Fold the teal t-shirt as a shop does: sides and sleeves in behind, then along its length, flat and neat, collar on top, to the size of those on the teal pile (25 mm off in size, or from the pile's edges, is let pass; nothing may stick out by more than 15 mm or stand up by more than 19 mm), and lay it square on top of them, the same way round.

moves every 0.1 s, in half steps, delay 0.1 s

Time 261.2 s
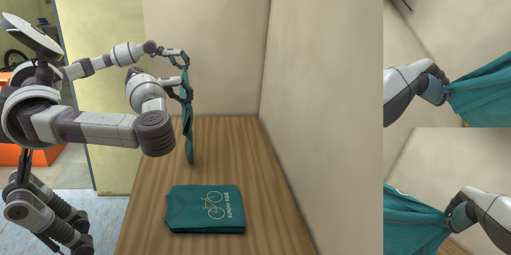C529 R488635564553585507584447511002t523552651i529575655m506573654e467614445 L482640710553585500415553499002t524448651i531426655m506427654e322640700

R500442500501500494500e498470499 L494440499499500493500
R498448499501500494500 L494446499501500494500
R497452501501498494500 L493450501501500494500
R500456500501498494500 L493454501501502494500
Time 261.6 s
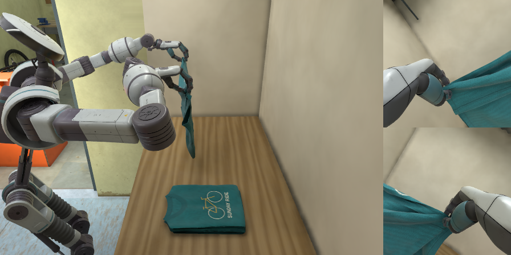C529 R487623564556582508581443512002t523552651i529575655m506573654e467608446 L480628710557582500418557499002t524448651i531426655m506427654e322638701

R500462500501500494500 L494460499500502496500
R500478500 L496478500499500497500
hold
L502502501
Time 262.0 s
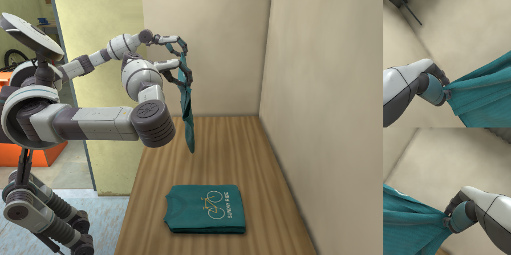C529 R487618564558581508580441512002t523552651i529575655m506573654e467607446 L479622710559581500419559500002t525448651i531426655m506427654e322637701

hold
hold
hold
hold
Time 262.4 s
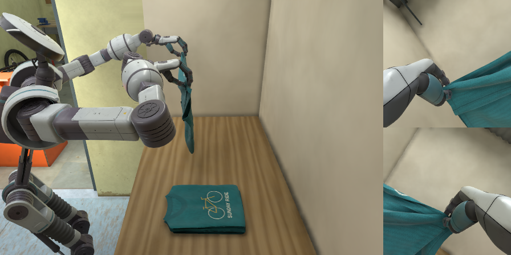C529 R488618564558581508580441512002t523552651i529575655m506573654e467607446 L480622710559581500419559500002t525448651i531426655m506427654e322637701

hold
hold
hold
hold
